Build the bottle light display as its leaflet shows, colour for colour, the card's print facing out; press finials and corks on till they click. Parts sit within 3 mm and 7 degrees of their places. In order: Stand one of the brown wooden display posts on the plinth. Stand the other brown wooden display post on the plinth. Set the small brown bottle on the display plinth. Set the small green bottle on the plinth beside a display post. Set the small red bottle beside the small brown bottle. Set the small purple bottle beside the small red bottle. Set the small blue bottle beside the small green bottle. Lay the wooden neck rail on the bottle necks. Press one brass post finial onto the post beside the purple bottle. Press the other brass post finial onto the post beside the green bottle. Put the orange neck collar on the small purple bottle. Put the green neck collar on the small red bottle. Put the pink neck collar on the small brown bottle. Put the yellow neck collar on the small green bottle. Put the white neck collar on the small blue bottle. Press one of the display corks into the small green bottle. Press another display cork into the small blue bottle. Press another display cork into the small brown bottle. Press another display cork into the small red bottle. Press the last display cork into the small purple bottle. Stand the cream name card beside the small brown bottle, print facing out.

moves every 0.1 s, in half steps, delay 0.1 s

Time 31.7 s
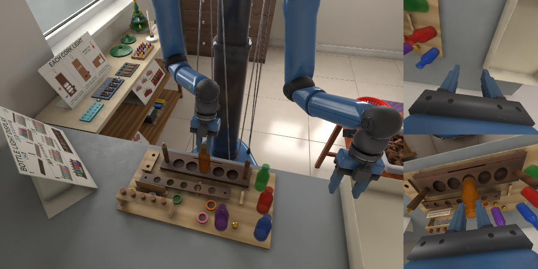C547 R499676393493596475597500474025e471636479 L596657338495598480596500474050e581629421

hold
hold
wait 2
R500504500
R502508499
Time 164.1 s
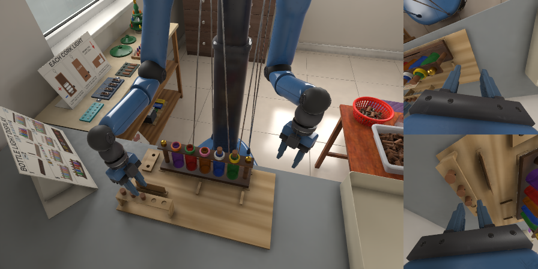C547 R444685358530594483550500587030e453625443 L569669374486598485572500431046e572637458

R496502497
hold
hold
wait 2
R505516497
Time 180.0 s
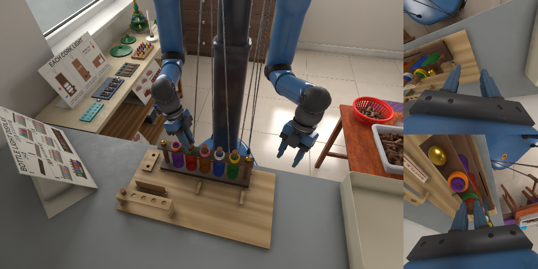C547 R486674397530594482550501587018e468637485 L569669374486598485572500431046e572637458

R499502503
hold
R501502502
hold
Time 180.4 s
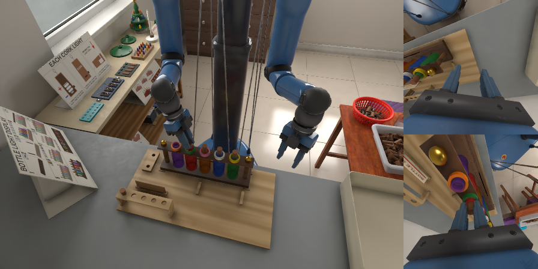C547 R486674397530594483550500587018e468637485 L569669374486598485572500431046e572637458

R500502500501500502510
R500502500500500500509
hold
hold
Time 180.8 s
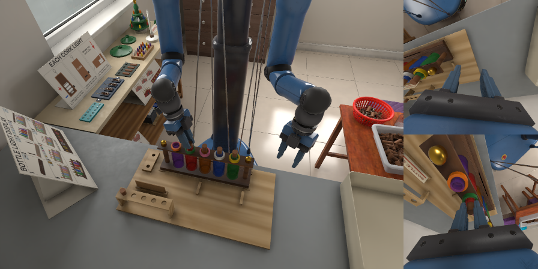C547 R486674397530594482550500587027e468637486 L569668374486598485572500431046e572637458

hold
hold
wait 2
R495482503501504502500
R485464506501508502503
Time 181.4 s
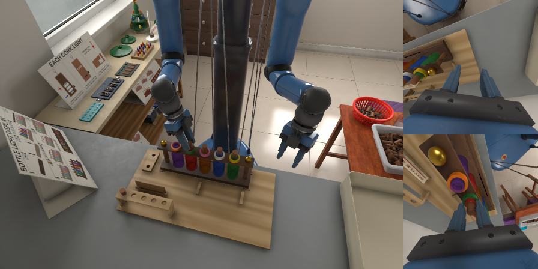C547 R486674397530594483550500586027e468637485 L569668374486598485572500431046e572637458

R467454501501520502500
R450452495503530501500
R437464483503534501500
R427482473501536502500
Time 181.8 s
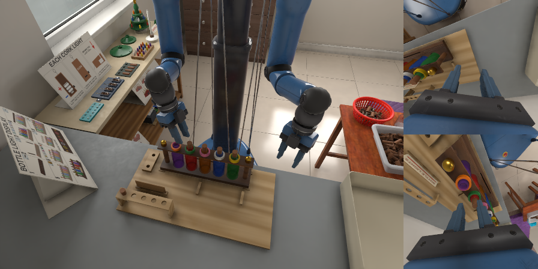C547 R477664397525594479564500576030e468637483 L569668374486598485572500431046e572637458

R424498463502538504500
R426510457504538503500
R430518457503538501500
R431524455502538504500
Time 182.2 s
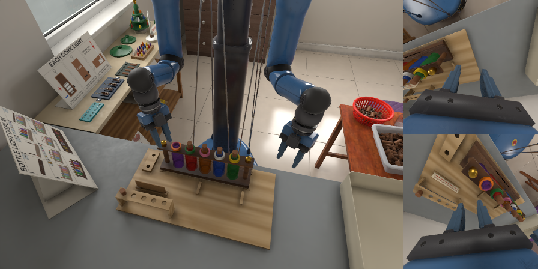C547 R461664389518595475584499555030e466636476 L569668374486598485572500431046e572637458

R432530452502538504500
R433536449503538501500
R428544445504538503500
R427548441502536504500
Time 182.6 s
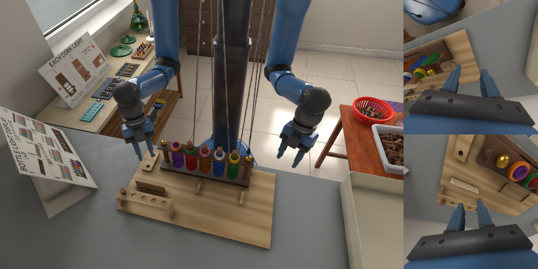C547 R446671378509596473596499529030e463635466 L569668374486598485572500431046e572637458

R431550441501532502500
R436550447501528502500
R455538461501520502500
R470524473501514502500
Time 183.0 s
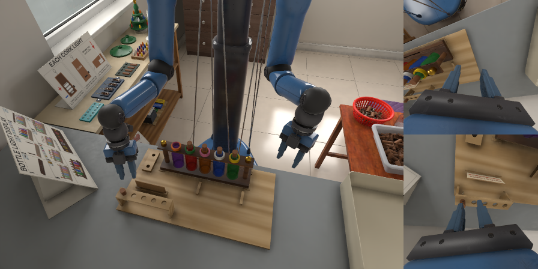C547 R431682366502596474600500506030e458631455 L569669374486598485572500431046e572637458

R483514484501508502500
R492510493500504500500
R497504495498502501500
hold
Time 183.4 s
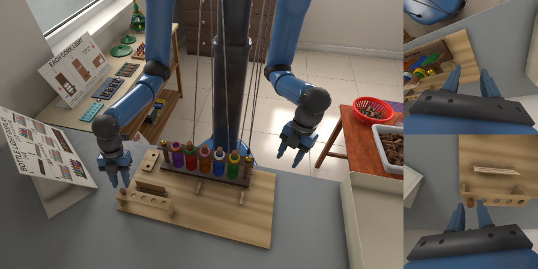C547 R428685363500597474600500500030e456630452 L569669374486598485572500431046e572637458

hold
R501500502
hold
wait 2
R501514497
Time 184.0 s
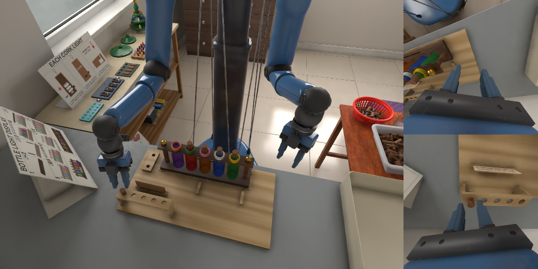C547 R428685363500597474600500500030e456630453 L569669374486598485572500431046e572637458

R499528494
R499530494
R500524496500500500470
R500516496
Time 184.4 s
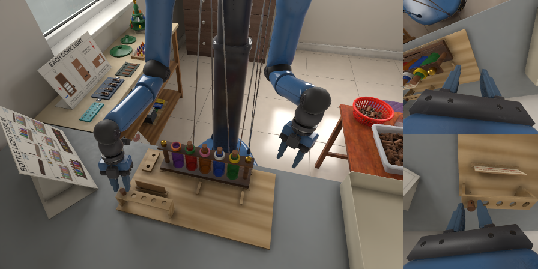C547 R428691362500597474600500500030e456630451 L569669374486598485572500431046e572637458

R501508497
hold
R500500500
hold
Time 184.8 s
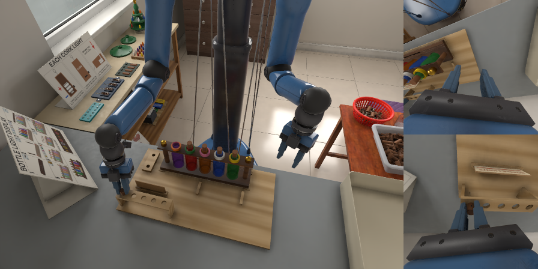C547 R428693361500597474600500500018e456629451 L569668374486598485572500431046e572637458

hold
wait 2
R500484500
R500466500
R500444500
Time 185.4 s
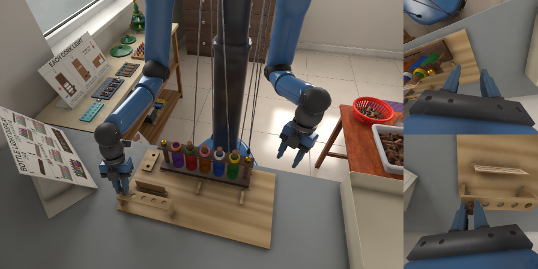C547 R428689361500597474600500500018e456630451 L569669374486598485572500431046e572637458

R501430502
R501432502
R504440503
R512438510
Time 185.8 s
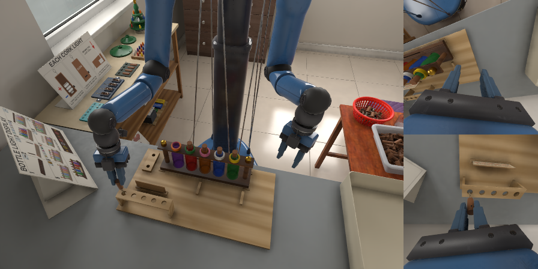C547 R428675361500597474600500500018e456629451 L569669374486598485572500431046e572637458

R525436521
R542444537
R558456551
R568470561
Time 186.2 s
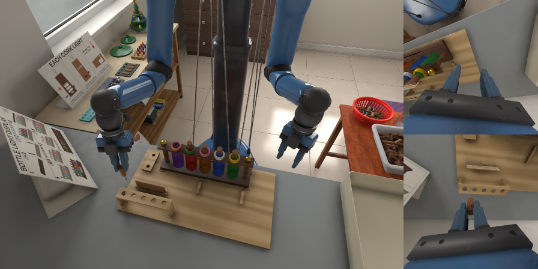C547 R437662369499596474600501500018e460632456 L569669374486598485572500431046e572637458

R573480566
R575488567
R576492568
R576492568
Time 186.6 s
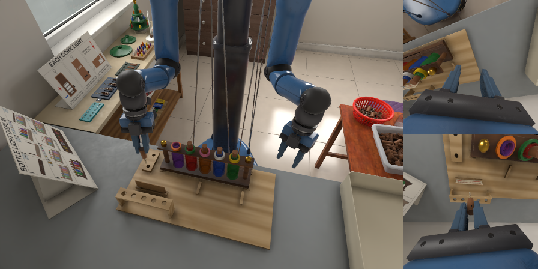C547 R453659383499596474600501500018e466636470 L569669374486598485572500431046e572637458

R575492567
R569494563
R561496556
R545498539
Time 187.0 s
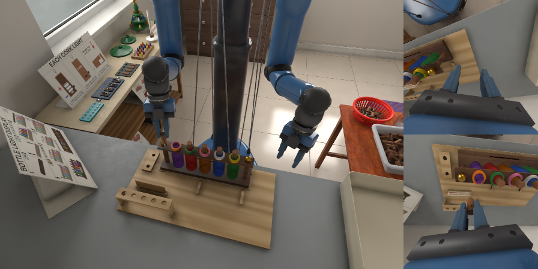C547 R468657397499596474600501500018e468637483 L569668374486598485572500431046e572637458

R529500525
R517500516
R509502509
R504502503
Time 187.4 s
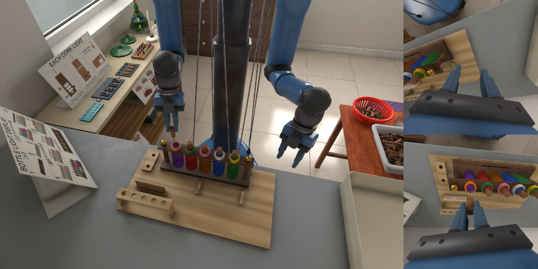C547 R472657401500597474600500500018e468637487 L569669374486598485572500431046e572637458

R503500501
hold
hold
hold
R500504500
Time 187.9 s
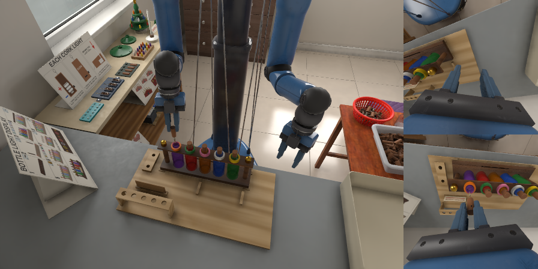C547 R473657401500597474600500500018e468636487 L569669374486598485572500431046e572637458

R503508501
R503516501
R501524502
R501536502
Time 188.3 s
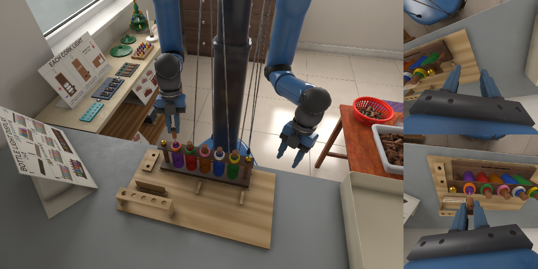C547 R473660401500597474600500500018e468636489 L569669374486598485572500431046e572637458

R500544500
R500538500
R498530501
R501526502
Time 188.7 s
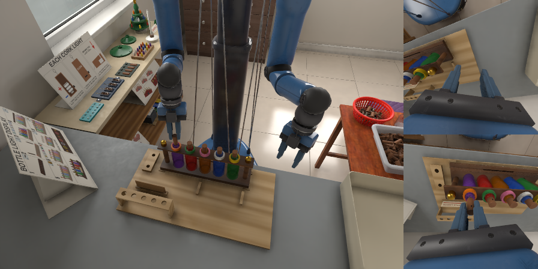C547 R473669401500597474600500500018e468636492 L569669374486598485572500431046e572637458

R501524502
R500522500
R500522500
R500522500
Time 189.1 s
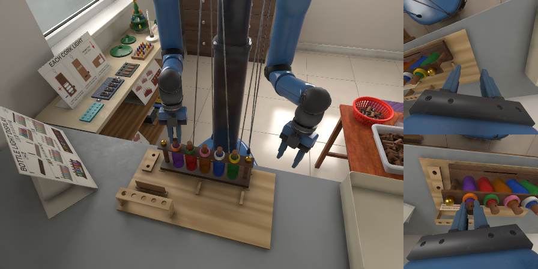C547 R473673401500596474600500500018e467636494 L569668374486598485572500431046e572636458

R501524502
R501524502
R500522500
R500512500
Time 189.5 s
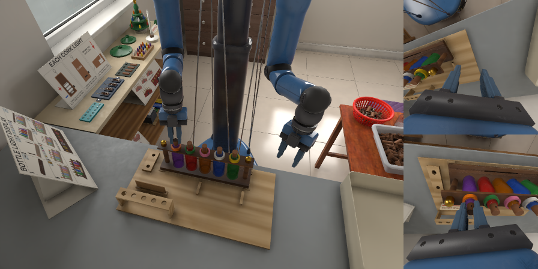C547 R473674401499596472600501500018e467636494 L569668374486598485572500431046e572636458

R500502500
R500500500
hold
hold
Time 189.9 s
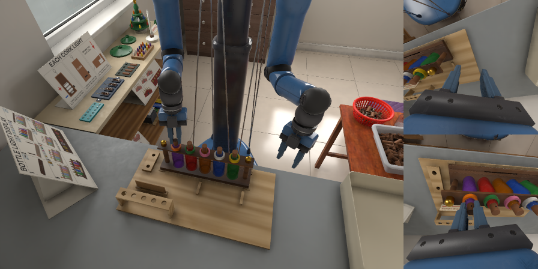C547 R473674401500597474600500500018e468636494 L569669374486598485572500431046e572637458

hold
R500500500500500500510
R500500500500500500508
hold
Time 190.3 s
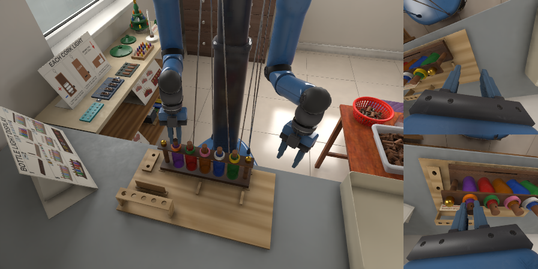C547 R473674401500597474600500500018e468636494 L569668374486598485572500431046e572637458

hold
hold
hold
hold
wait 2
